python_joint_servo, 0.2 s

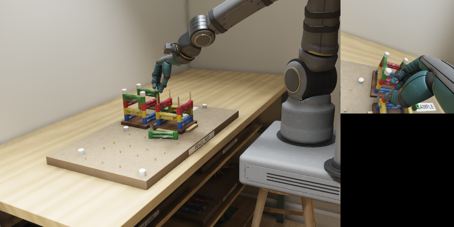R joints 40 -19 56 133 -25 19 79, 453 97 962, 27 20 -94, 84 -52 13, 16, tips 12 24 105, 17 54 106, 3 53 106. Torso joints 476. Base. Camera -145 999 1230, 50 -81 -31, -86 -52 -5
arm.servo_j([0.692, -0.335, 0.982, 2.314, -0.444, 0.323, 1.384])
arm.gripper.move(0.016)
arm.move_thumb(0.012, 0.024, 0.105)
arm.move_index(0.017, 0.054, 0.106)
arm.move_middle(0.003, 0.053, 0.106)
torso.move(0.476)
base.move(0.000, 0.000, 0.000)

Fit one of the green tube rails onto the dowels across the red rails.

arm.servo_j([0.909, -0.468, 1.332, 2.253, -0.384, 0.517, 1.786])
arm.move_thumb(0.012, 0.025, 0.105)
